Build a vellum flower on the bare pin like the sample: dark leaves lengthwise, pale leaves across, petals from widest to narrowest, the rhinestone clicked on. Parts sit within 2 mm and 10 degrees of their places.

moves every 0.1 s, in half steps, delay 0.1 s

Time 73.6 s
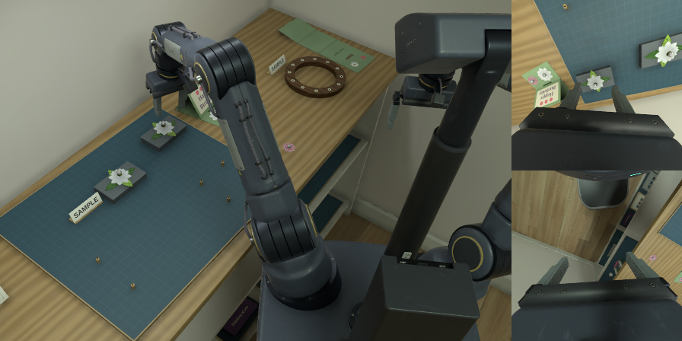C546 R608701493500600500400500505110e653629430 L462726524493599510418500443071e499639453

L527474463
L516486478
hold
L503496497
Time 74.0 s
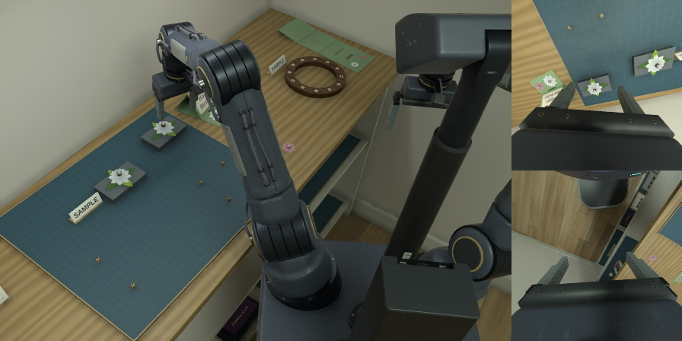C546 R608701493500600500400500505110e653629430 L466723518493599510418500443080e501636447

hold
hold
hold
hold
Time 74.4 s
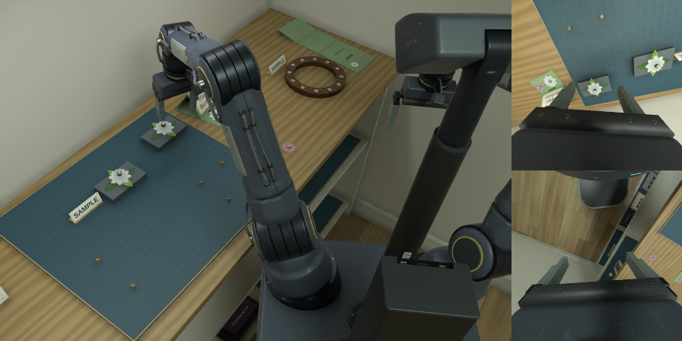C546 R608701493500600500400500505110e653629430 L466723518493599509418500443080e501636447

hold
hold
hold
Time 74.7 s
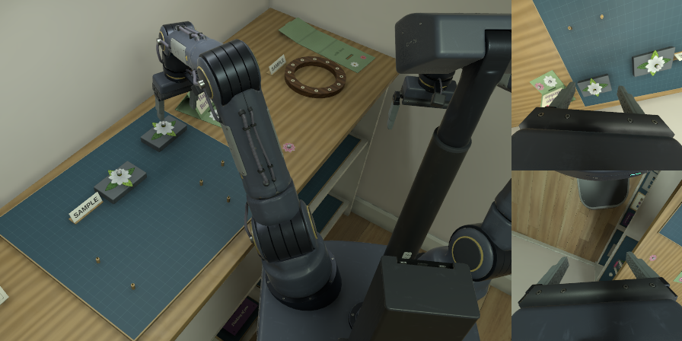C546 R608701493500600500400500505110e653629430 L466723518493599509418500443080e501636447

hold
hold
hold
hold
hold
L501498498
done
